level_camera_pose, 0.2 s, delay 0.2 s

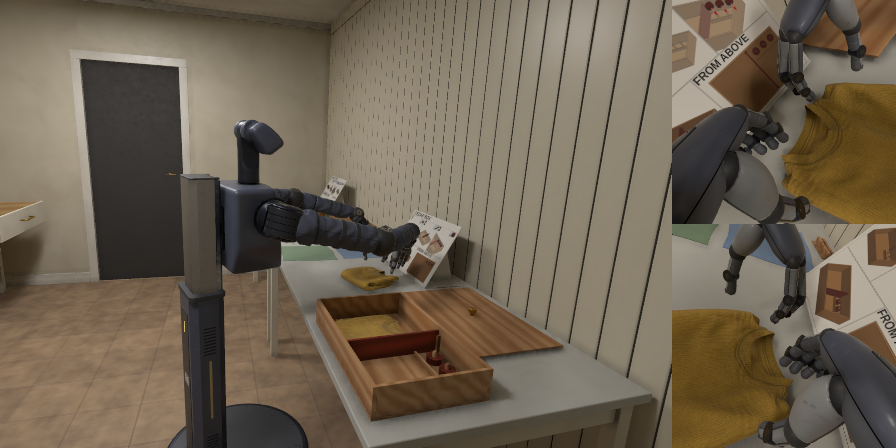R 263 529 1639, -24 97 4, 16 0 99, 64, tips 14 7 125, 21 86 125, 4 86 126, -12 87 122, -28 89 109. L 198 529 1760, -6 97 -23, -97 0 23, 64, tips 15 -7 124, 21 -86 125, 4 -86 125, -13 -87 121, -28 -88 110. Base. Camera 605, 1 21 98, 100 -4 0
R566632660476597504516500599064t500500500i500500500m500500500r500500500l500500500 L550632690494597477403500523064t500500500i500500500m500500500r500500500l500500500 B500500500

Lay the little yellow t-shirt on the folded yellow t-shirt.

R566630659479598504514499599065t501500500 L549629690496598479403501525064m500499500l500499499
